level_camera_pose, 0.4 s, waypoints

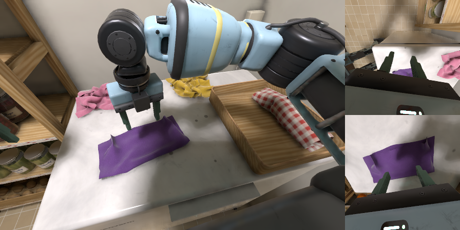R -81 294 248, -1 100 -1, 90 1 44, 70. L -356 261 140, 0 100 0, 0 0 100, 45. Base. Camera 393, 0 74 67, 100 0 0
R480574312499600499590501544070 L411565285500600500500500600045 B500500500

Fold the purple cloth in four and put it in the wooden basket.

R478591309500600500589500545070
